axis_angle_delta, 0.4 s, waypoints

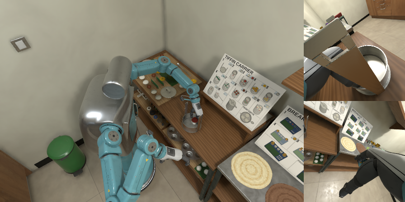R 401 -313 1052, 0 0 -100, 100 0 0, 96, tips 15 -12 123, 21 106 124, 4 106 125. L 557 112 790, -16 -11 -98, -57 82 0, 36, tips 15 -11 125, 15 -82 125, 6 -44 73. Base. Camera 393 -703 1947, -10 65 -75, 99 5 -9

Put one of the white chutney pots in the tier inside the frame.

right position: 0.0 0.0 0.0; thumb: 0.0 0.0 0.0; index: 0.0 0.0 0.0
left position: -1.2 1.0 14.5; rotation: 0.01 0.18 -0.98 2.8; gripper: 3.7; thumb: 0.0 0.1 0.0; index: 0.0 0.0 0.0; middle: 0.0 0.0 0.0
base: 0.0 0.0 0.0
